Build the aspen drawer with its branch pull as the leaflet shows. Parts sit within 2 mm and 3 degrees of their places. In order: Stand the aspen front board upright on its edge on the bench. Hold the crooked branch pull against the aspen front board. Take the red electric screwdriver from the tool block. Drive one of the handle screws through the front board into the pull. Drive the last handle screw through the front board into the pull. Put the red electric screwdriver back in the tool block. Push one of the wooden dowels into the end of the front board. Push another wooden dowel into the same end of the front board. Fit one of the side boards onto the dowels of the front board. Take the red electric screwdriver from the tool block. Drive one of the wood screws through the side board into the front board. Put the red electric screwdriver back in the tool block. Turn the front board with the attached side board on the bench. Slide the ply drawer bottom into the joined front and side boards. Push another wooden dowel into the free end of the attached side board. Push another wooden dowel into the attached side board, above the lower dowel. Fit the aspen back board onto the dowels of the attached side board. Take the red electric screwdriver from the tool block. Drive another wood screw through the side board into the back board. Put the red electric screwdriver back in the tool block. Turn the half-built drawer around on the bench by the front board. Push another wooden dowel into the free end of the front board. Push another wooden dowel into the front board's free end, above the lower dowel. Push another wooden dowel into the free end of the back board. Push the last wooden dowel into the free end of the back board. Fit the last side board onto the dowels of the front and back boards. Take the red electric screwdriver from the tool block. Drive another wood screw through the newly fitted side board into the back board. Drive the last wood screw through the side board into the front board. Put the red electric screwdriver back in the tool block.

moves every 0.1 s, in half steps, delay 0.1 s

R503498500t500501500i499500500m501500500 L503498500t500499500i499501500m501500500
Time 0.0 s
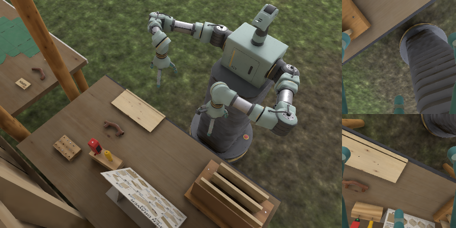C559 R486763480500600500573500432142t500418647i571541647m429541647e479726546 L551766408500600500427500568142t500582647i571459647m429459647e613712375

Rt500509500i492496500m508496500 Lt500491500i492505500m508505500
Rt500512500i490494500m510494500 Lt500488500i490506500m510506500
Rt500511500i491494500m509494500 Lt500489500i490506500m510506500
Rt500508499i491495499m509495499 Lt500492500i491505500m509505500
Rt500506500i491495500m509495500 Lt500494500i490505500m510506500
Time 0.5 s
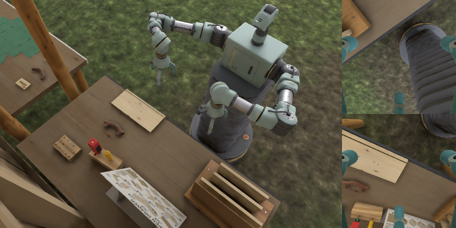C559 R486763480500600500573500432125t500429647i561535647m439535647e479726546 L551766408500600500427500568125t500571647i561465647m439465647e613712375

Rt500505500i491495500m509495500 Lt500495500i490505500m510506500
Rt500506500i490494500m510494500 Lt500495500i490505500m510505500
Rt500507500i496498500m504498500 Lt500493500i496502500m504502500
Rt500508500i496498500m504498500 Lt500492500i496502500m504502500
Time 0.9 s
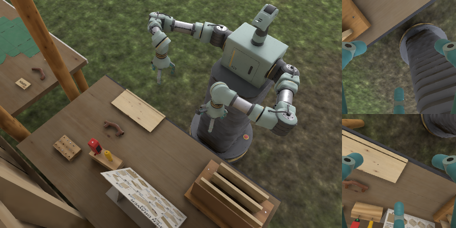C559 R486763480500600500573500432105t500437647i551529647m449529647e479726546 L551766408500600500427500568104t500564647i550471647m450471647e613712375

Rt500508500i497498500m503498500 Lt500492500i498502500
Rt500503500i490494499m510494499 Lt500497500i491506499m509506499
Rt500521498i468481492m532481492 Lt500479498i468519493m532519493
Rt500502500i501500500m499500500 Lt500498500i501500500m499500500
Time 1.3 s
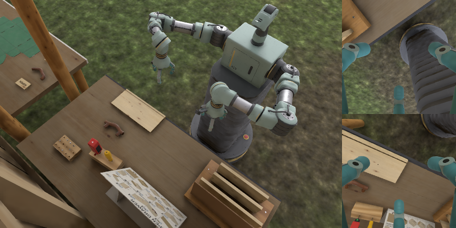C559 R486763480500600500573500432090t500445647i545526647m455526647e479726546 L551766408500600500427500568091t500555647i546474647m454473647e613712375

Li508495501m492495501
Li517490502m483490502
Rt500496500
hold
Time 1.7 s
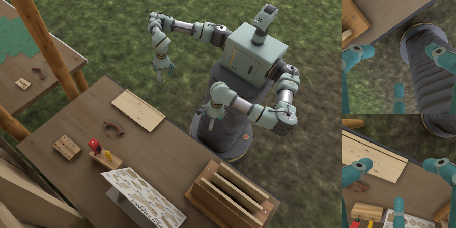C559 R486763480500600500573500432085t500449647i543525647m457525647e479726546 L551766408500600500427500568085t500552647i543475647m457475647e613712375

Ri501501500m499501500
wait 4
R506494500 L506496500
R507494502 L507496502
hold
R506494500
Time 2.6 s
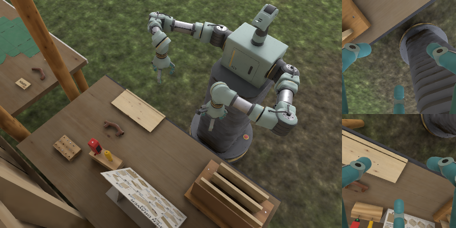C559 R486763480500600500573500432090t500447647i546526647m454526647e479726546 L551766408500600500427500568090t500553647i546474647m454474647e613712375

hold
hold
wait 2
B501495501
B502487501
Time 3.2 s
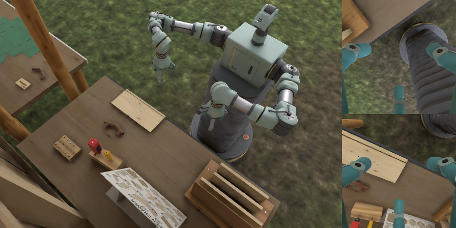C559 R486763480500600500573500432090t500447647i546526647m454526647e479726546 L551766408500600500427500568090t500553647i546474647m454474647e613712375

B503476503
B504467504
B506458505
L496496507 B508450505
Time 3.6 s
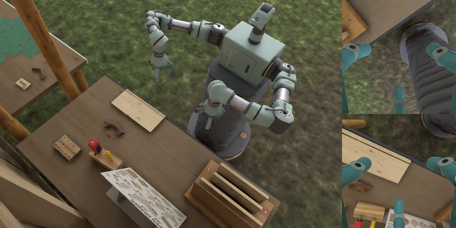C559 R481762483500600500573500432090t500447647i546526647m454526647e472726550 L546766411500600500427499568090t500553647i546473647m454474647e608712380

B509443506
B509439507
B509435508
B509433508
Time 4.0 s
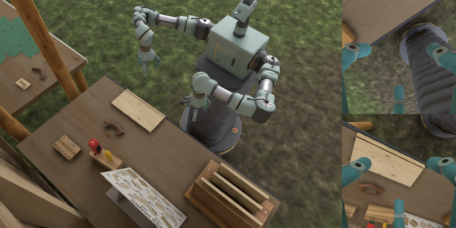C559 R462763494500600500574500433090t500447647i546526647m454526647e453726560 L529766423500600500425500567090t500553647i546474647m454474647e591712392

B510432508
B510434507
B509437507
B508441506
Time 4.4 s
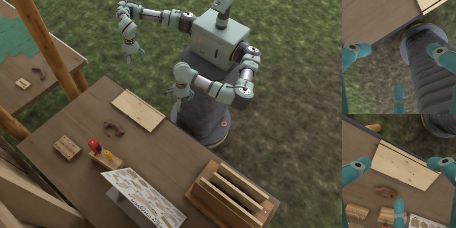C559 R440763506500600500576500435090t500447647i546526647m454526647e430726572 L508766437500600500424500565090t500553647i546474647m454474647e572712407

B508446506
B507453505
B506462505
B504471503
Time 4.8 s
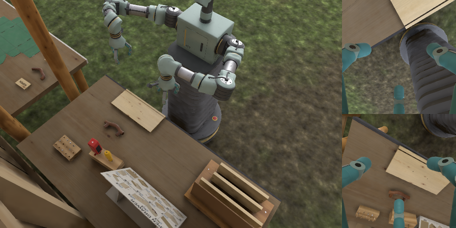C559 R422763516500600500577500436090t500447647i546526647m454526647e410725581 L491766448500600500423500564090t500553647i546474647m454474647e555712418

B503480502
B501490501
hold
hold
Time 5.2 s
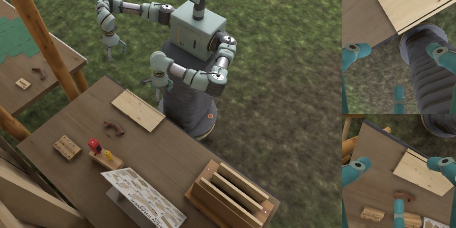C559 R414763520501600500577500437090t500447647i546526647m454526647e402725585 L483766452500600500423500563090t500553647i546474647m454474647e549712423

hold
hold
hold
hold
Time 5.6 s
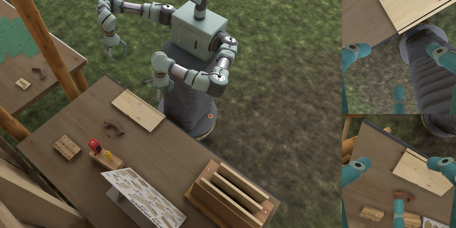C559 R415763519500600500578500437090t500447647i546526647m454526647e403726585 L484766451500600500423500563090t500553647i546473647m454474647e548712423

hold
hold
hold
R502512490499500498500 L498512494501508504500
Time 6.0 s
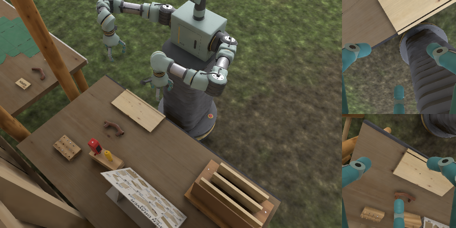C559 R414763520500600500577500437090t500447647i546526647m454526647e402726585 L484766452500600500423500563090t500553647i546474647m454474647e548712423

R498532478495500494500 L490532488501518507500
R494566455491500489500 L480564475502534514500
R490594435487500485500 L469590463502548522500
R489616418485500482500 L464612454505558527500
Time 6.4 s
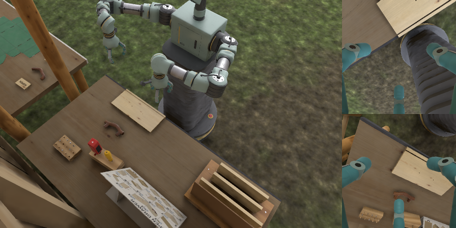C559 R414767517503600498577497437090t500447647i546526647m454526647e402728584 L482770451497600500427498568090t500553647i546474647m454474647e549715423

R488628411482500478500 L460624452504566530500
R487634407479500478500 L459630451506568532500
R487636407479500478500 L459630454504570533500
R486636405479500478500 L462630454504570533500
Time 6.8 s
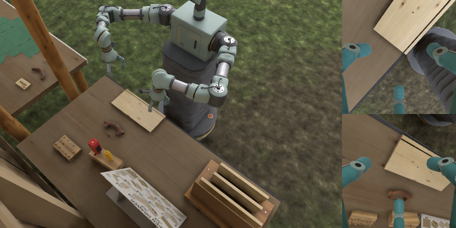C559 R412785504513599491577484438090t500447647i546526647m454526647e402741578 L476787444485599506453487587090t500553647i546473647m454474647e552729419

R486636405479500478500 L463630455504570533500
R486634405479500478500 L465626458503568532500
R487628409481500480500 L468620459504566530500
R490608425483500483500 L475600466503556526500
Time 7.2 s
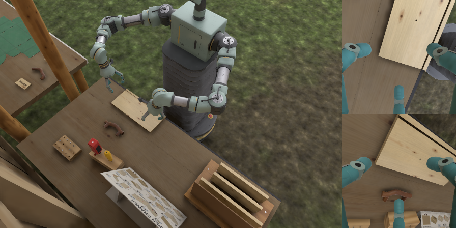C559 R410805490525595481574469440090t500447647i546526647m454526647e404755571 L469807437473595517490480597090t500553647i546473647m454474647e555744418

R492582444487502487500 L481576474502542522500
R496548467 L490544485500526513500
R499524483
L500506500
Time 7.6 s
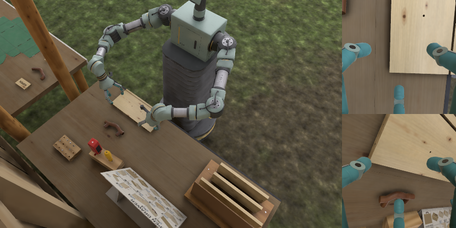C559 R408820479532591474571458443090t500447647i546526647m454526647e407765563 L465820433467591526517479596090t500553647i546473647m454474647e555755420

R502500499
hold
hold
hold
hold
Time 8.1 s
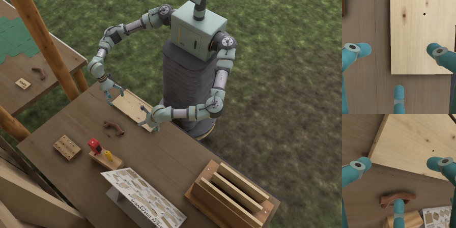C559 R408821478533591473570458443090t500447647i546526647m454526647e407766563 L465821433467591526519479596090t500553647i546473647m454474647e554755420

L501496502
R501496502
hold
R501496502 L501496502
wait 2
R501504504500498500500 L503506500
R499514506 L504516499
R499530506 L504532499501500502500
R500542503 L506542501
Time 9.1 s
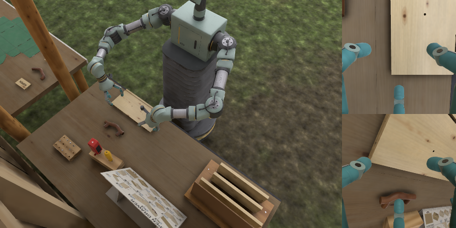C559 R408822479533591473571458443090t500447647i546526647m454526647e407766563 L465822433467591526519479596090t500553647i546473647m454474647e554756421

R503546500 L503546503
R504546499 L498544504
R507534496 L495534507
R512524495 L494524508
